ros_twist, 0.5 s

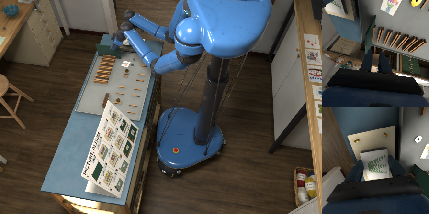R 441 -394 53, -1 0 -100, 9 100 0, 71. L 539 -224 164, 49 -18 -85, 12 98 -14, 22. Base. Camera 155 1089 1510, 3 -54 -84, -100 -6 1

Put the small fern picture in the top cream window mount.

right_twist: {linear: {x: 0.000, y: 0.000, z: 0.000}, angular: {x: 0.00, y: 0.00, z: 0.00}}
right_gripper: {position: 0.069}
left_twist: {linear: {x: 0.018, y: -0.079, z: -0.019}, angular: {x: 0.26, y: 0.04, z: 0.02}}
left_gripper: {position: 0.022}
cmd_vel: {linear: {x: 0.000, y: 0.000}, angular: {z: 0.000}}
